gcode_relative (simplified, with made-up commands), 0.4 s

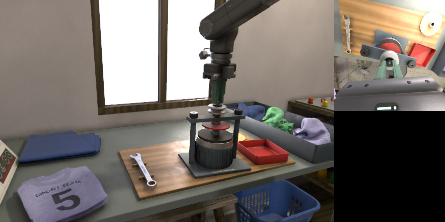R 567 110 250, 0 0 -100, 16 -99 0, 17. Base. Camera -19 618 423, 85 -45 -28, -47 -88 2

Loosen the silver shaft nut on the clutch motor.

G91 G1 X-0.2 Y0.1 Z0.3 A0.0 B0.0 C-2.7 S30.9
